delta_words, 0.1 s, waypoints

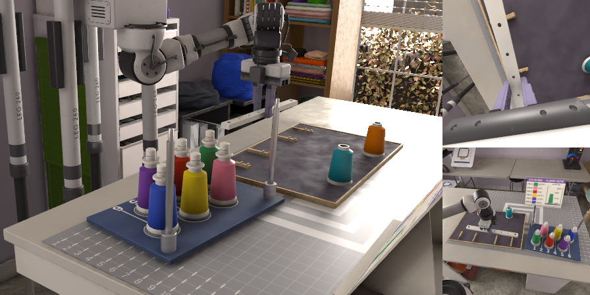R 113 321 1227, 0 100 0, 80 0 -60, 21. Base. Camera 436, 1 32 95, 100 -4 0

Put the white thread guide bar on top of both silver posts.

R left 15 up 36 near 71 ccw 1 close 21 B500500500
